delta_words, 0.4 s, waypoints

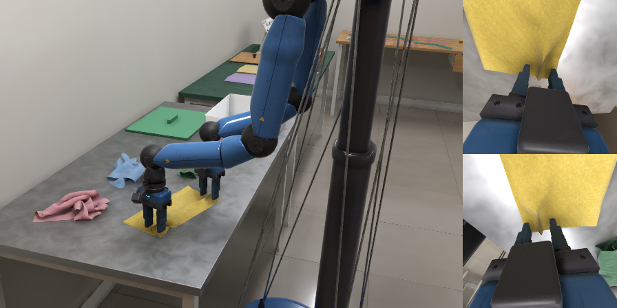R -45 787 1536, 0 100 0, -82 0 57, 40. L -201 788 1316, 0 100 0, 82 0 -57, 40. Base. Camera 1612, 2 38 92, 100 -4 0

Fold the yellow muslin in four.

R left 8 up 68 away 4 ccw 1 L left 2 up 69 away 3 ccw 1 B500500500
